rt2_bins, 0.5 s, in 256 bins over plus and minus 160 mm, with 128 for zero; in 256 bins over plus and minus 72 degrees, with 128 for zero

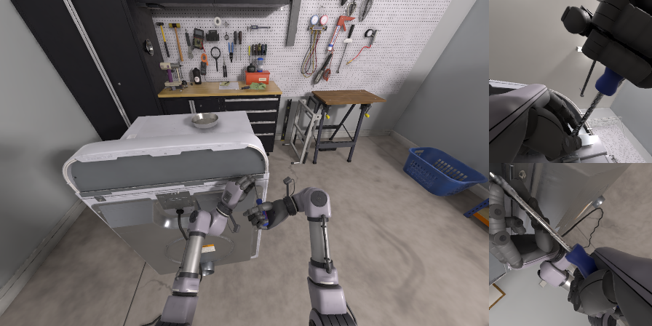R 547 -1 918, -26 91 32, 5 34 -94, 0, tips 17 63 107, 21 40 65, 5 38 66, -11 34 63, -26 32 57. L 697 -36 904, 70 -71 -3, -3 2 -100, 8, tips 16 -36 125, 22 -62 125, 5 -56 125, -11 -37 59, -27 -36 54. Base. Head 0 40. Camera 243 -1 1385, 76 0 -64, 0 -100 0

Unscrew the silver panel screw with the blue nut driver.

0 129 128 127 124 127 128 255 128 128 128 128 128 128 128 127 127 128 128 128 128 128 128 128 128 128 128 128 128 255 128 128 128 128 128 128 128 128 128 128 128 128 128 128 128 128 128 128 128 128
